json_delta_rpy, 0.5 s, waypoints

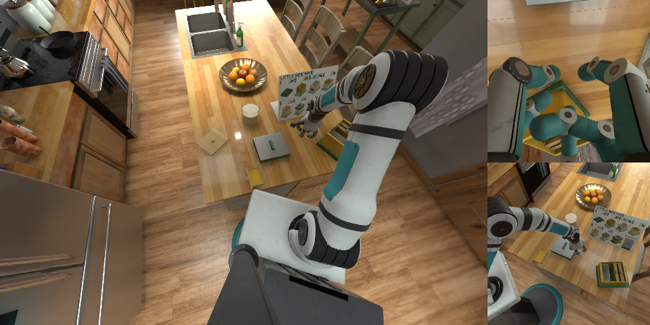R 629 22 206, 21 -6 -98, 87 -45 21, 38, tips 0 -29 147, 29 -9 147, -13 -17 93, -18 25 147, -27 -9 147. Base. Camera 1 205 968, 40 12 -91, 29 -96 0

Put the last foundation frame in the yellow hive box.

{"arm": {"position": {"x": -89.5, "y": 108.1, "z": -12.4}, "rotation": {"roll": -7.7, "pitch": 12.3, "yaw": 29.8}, "thumb": {"thumb_x": 0.0, "thumb_y": 0.1, "thumb_z": 0.0}, "index": {"index_x": 0.7, "index_y": -0.3, "index_z": 0.4}, "middle": {"middle_x": -0.1, "middle_y": 0.0, "middle_z": -0.2}, "ring": {"ring_x": -0.2, "ring_y": 0.1, "ring_z": 0.0}, "little": {"little_x": 0.1, "little_y": -0.1, "little_z": 0.0}}, "base": {"forward": -0.2, "left": 0.0, "turn_left": 0.0}}
